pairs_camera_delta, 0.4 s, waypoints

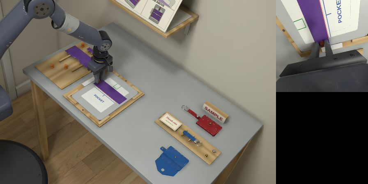R -179 -62 1655, -13 67 73, -67 48 -57, 20. Base. Camera 1212, 13 -68 -73

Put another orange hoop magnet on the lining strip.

position x=-1 y=-6 z=-6 rotation rx=-0.4 ry=+0.2 rz=+0.5 grip=+4 | base forward=+0 left=-1 turn_left=+0.0
